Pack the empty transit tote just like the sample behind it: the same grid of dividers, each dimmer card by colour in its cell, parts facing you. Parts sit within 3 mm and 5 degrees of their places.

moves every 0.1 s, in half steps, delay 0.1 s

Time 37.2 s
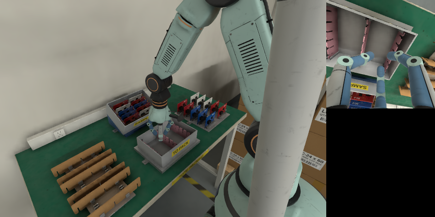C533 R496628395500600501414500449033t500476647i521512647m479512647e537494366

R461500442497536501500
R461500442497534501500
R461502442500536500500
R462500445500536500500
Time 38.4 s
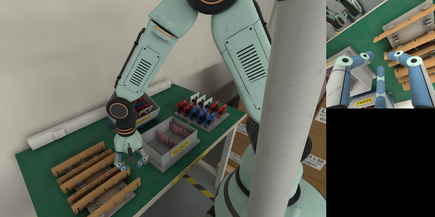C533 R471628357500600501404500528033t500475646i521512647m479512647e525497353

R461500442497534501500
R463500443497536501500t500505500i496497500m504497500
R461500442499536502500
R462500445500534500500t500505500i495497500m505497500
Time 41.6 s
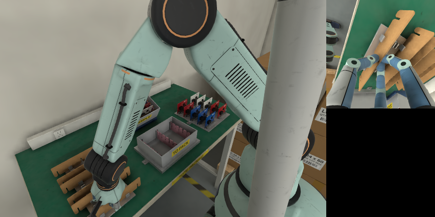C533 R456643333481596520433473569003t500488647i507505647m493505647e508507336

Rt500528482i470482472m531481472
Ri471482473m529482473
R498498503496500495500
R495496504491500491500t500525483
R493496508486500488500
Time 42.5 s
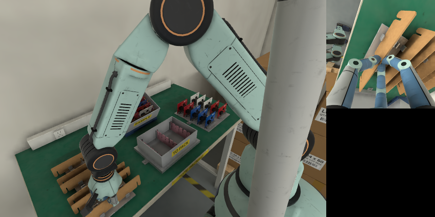C533 R455641334490599510431486571000t500492646i505505646m495505646e509507340

R493430508488500489500
R494436506488500489500
R495450504490500490500
R496472503
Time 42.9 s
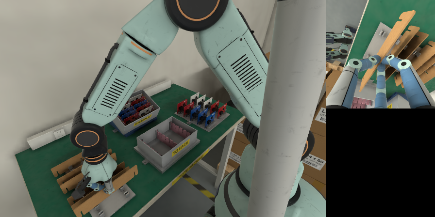C533 R455628335497600503431496572000t500492646i505504645m495504646e515502343

hold
hold
hold
R507488516
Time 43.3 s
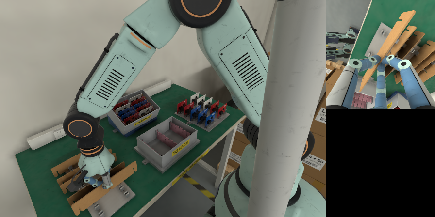C533 R454624335500600500431500572000t500492646i505504645m495504646e516501344

R517474535498498499500
R528470557500496500500
R537474573500494500500
R544484586501494498500
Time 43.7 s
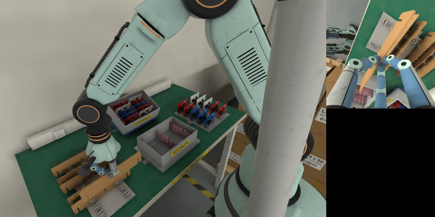C533 R459619344500600500429500570000t500492646i505504645m495504646e521498347

R547494593503494499500
R549500596502494501500
R548500595502494501500
R548500595502494501500
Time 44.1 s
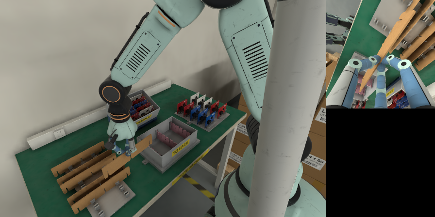C533 R469618365499600500426499567000t500492646i505504645m495504646e530494353

R549500596503494499500
R549500596504494500500
R549500596504492500500
R547500593503492499500
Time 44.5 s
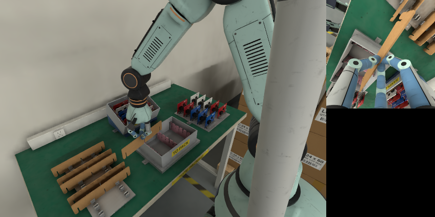C533 R480618386498600501423498563000t500492646i505504645m495504646e535493359

R548502595502494501500
R547512593502494501500
R544522589503494499500
R534528570503496499500
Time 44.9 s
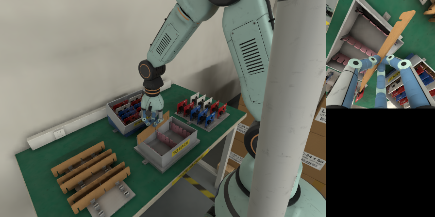C533 R490619406497600501419497559000t500492646i505504645m495504646e538494366

R523526545503498499500
R511514522
hold
R500500500
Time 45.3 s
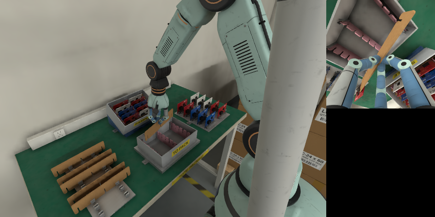C533 R494624415497600502419496558000t500492646i505504645m495504646e537496372

hold
R500502500
R497508501
R496514500502498501500
R497518498
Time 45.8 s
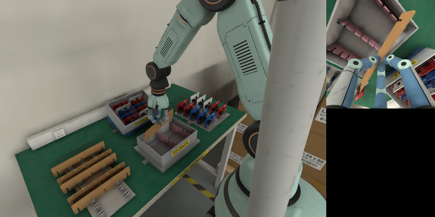C533 R494624415497600502419496558000t500492646i505504645m495504646e537497372

R498516499500502500500
R494514506500512500500
R489512512499522502500
R489510512499526502500
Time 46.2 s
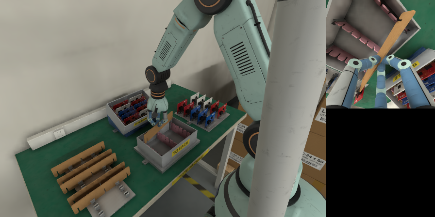C533 R493628415497600503420496560000t500492646i505504645m495504646e535498374

R491508511500524500500
R494510506500514500500
R497514501
R500516500
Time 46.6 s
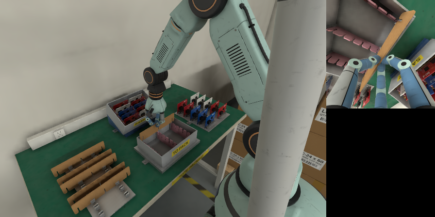C533 R491630417497600503431496572000t500492646i505504645m495504646e532501376

R500518500
R500516500
R500512500
R500508500
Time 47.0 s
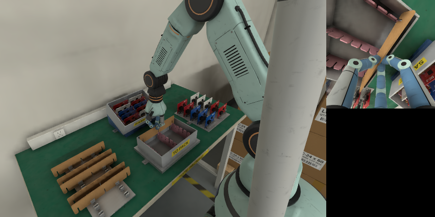C533 R491634417497600503431496573000t500492646i505504645m495504646e531502378

R500506500t500519488i478486482m523486482
R500500500t500507497i492495495m508495495
R500496500t500499500i501500500m499500500
Rt500497500i502501500m497501500
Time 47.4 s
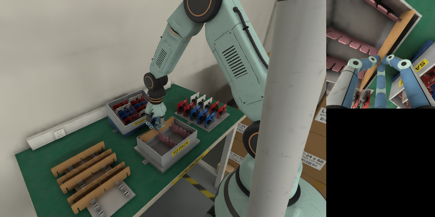C533 R491635417497600503431496572000t500491646i506504646m495505646e530503378

Rt500496499i504502499m496502499
Rt500493499i507503500m493503500
Rm493503501
Rt500497500i505502501
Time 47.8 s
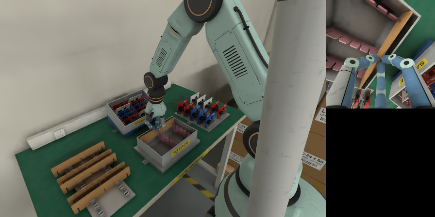C533 R491635417497600503431496572009t500485646i510507645m491507645e530503378

R500500500i504502501m496502501
R500498500i503502501m496502501
R500482500
R497466496i502502501
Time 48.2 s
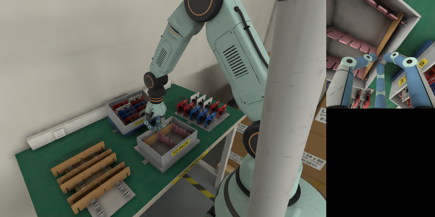C533 R491634417497600503431496572018t500482646i515508646m486508646e531503378

R489470483i500500501m500501500
R475482463i499500500m501500500
R456492439
R443498418499500497500
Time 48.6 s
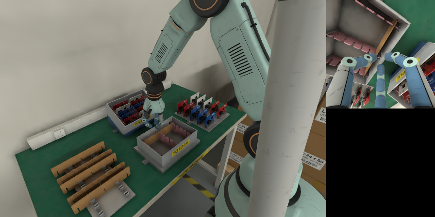C533 R489628413497600503431496573020t500482646i516509647m484509647e532499374

R440500410
R438502406
R440502407497500501500
R438500406
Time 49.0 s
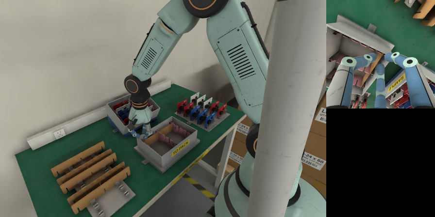C533 R476628394498600503431497573020t500482646i515509647m485509647e527499366

R437500408
R439500409498500499500
R439500409
R439502409497498501500
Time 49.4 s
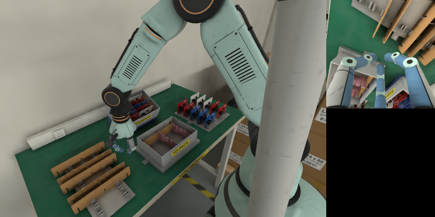C533 R462628374499600503431497573020t500482646i515509647m485509647e520501359

R438502406
R439502409497500501500
R442502415
R448506421498500499500
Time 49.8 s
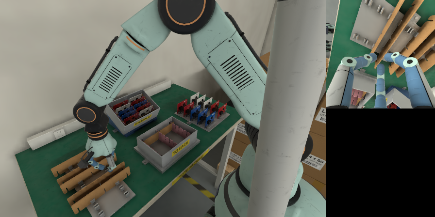C533 R449628353499600502431498572020t500482646i515509647m485509647e512505351

R464522446
R482534474497500501500
R495524493
hold
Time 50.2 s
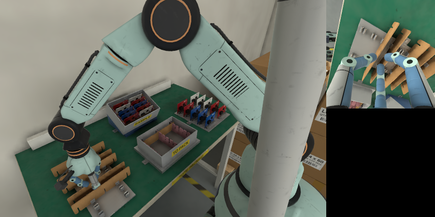C533 R441633341500600501431499572020t500482646i515509647m485509647e505511345

hold
hold
R497516501
R495530502
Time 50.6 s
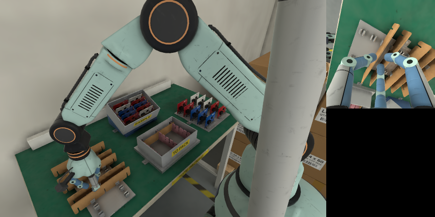C533 R441634341500600500431499572020t500482646i515509647m485509647e504512346

R495534502
R497532501
R500526500
R500522500t500504500i496497500m504497500
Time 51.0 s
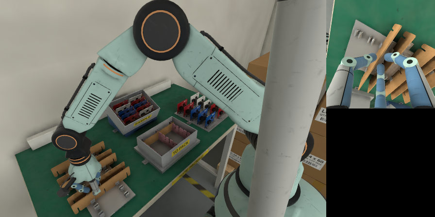C533 R440641341500600500431500572020t500482646i515509647m485509647e500516346

R500514500498500499500
R500506500t500504500i496497500m505497500
Rt500504501i495497500m505497500
Rt500504501i495497500m505497500
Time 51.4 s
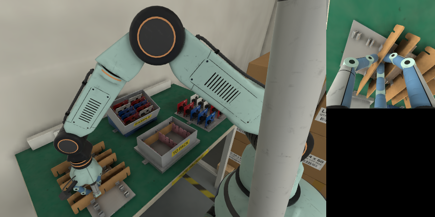C533 R440644341500600500431500572011t500486646i512507647m488507647e499518346

Rt500505500i495497500m505497500
R500502500t500500499i499499499m506497499
Rt500511494i488492492m513492492
Rt500520487i477486481m522486481
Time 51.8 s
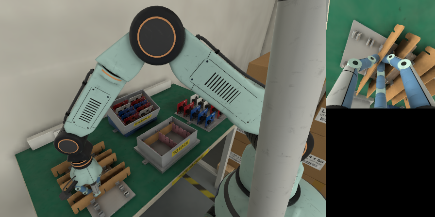C533 R440644341500600500431500572004t500489647i508505647m493505648e499518346

Rt500527482i470482473m528482472
Ri471483474m527483474
R500496500t500525484m528483474
R500482500
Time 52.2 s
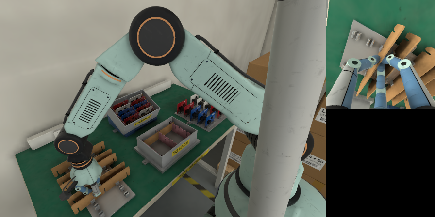C533 R440644341500600500431500572000t500491646i506504645m495504646e499518346

R500464500t500524484
R500440500
R502420501
R509410509500498500500
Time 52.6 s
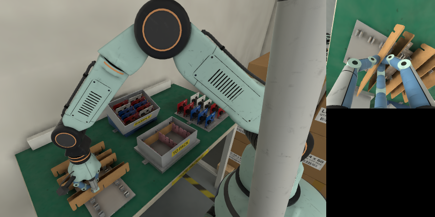C533 R440637341500600500431500572000t500491646i506504645m496504646e502514346

R519416524
R537442548500496500500
R554472567501494498500
R560490577501494498500
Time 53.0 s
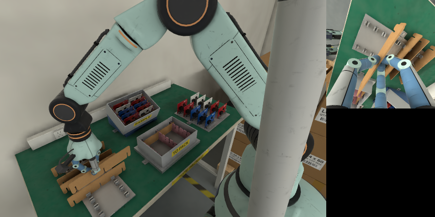C533 R444620347499600500430500571000t500491646i506504645m496504646e513504348

R562498578501494498500
R563500581500492500500
R563500581500492500500
R564500579501494498500
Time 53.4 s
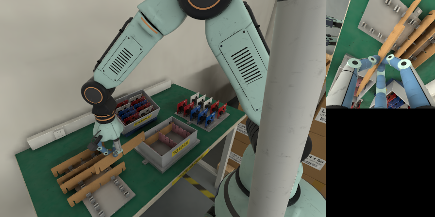C533 R458618364499600499426500567000t500491646i506504645m496504646e523498355

R564500579501494498500
R563500581501492498500
R563500581501492498500
R562500578501494498500
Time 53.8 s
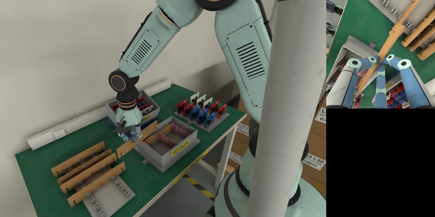C533 R472618382499600499422500563000t500491646i506504645m496504646e531495360

R564504579501494498500
R562514578503494499500
R556522572503494499500
R545526555501494498500
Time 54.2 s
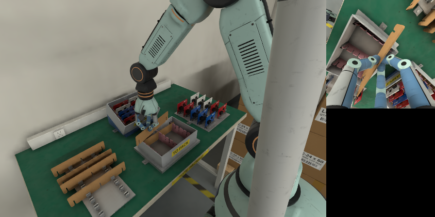C533 R486620399499600499419500559000t500491646i506504645m496504646e536494365

R530524537
R514516519
hold
hold
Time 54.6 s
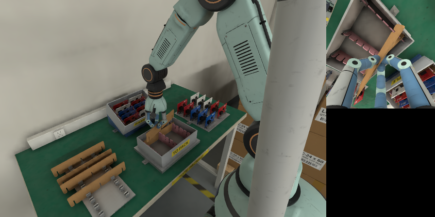C533 R493624408500600499418500557000t500491646i506504645m496504646e536496370

hold
R501504498501502498500
R504510497
R503514499
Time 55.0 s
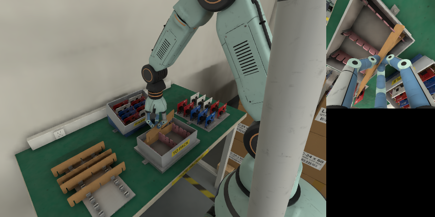C533 R493625408500600500418500557000t500491646i506504645m496504646e535496370

R500516500500504500500
R496514503498514499500
R493512505500522500500
R494510506500524500500
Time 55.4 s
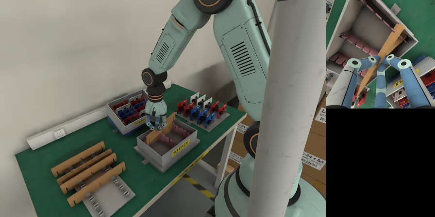C533 R493628408501600499421501562000t500491646i506504645m496504646e534498372

R495510504500524500500
R498510503
R499512502500504500500
R500516500
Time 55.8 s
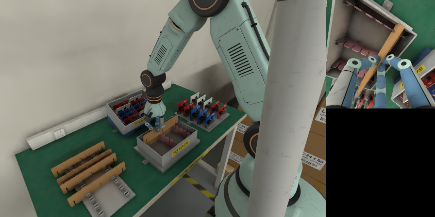C533 R492630409501600499431501573000t500491646i506504645m496504646e532500373

R500520500
R500524500
R500526500
R500530500
